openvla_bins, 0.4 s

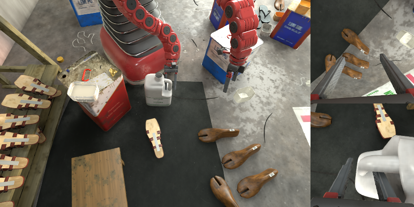R 93 -96 1127, 0 93 36, -100 -1 1, 42. L 354 -92 873, 9 62 78, 63 -64 43, 80. Camera 1102, -1 -48 -88

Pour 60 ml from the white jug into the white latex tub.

128 128 128 128 128 128 6 128 128 128 128 128 128 255
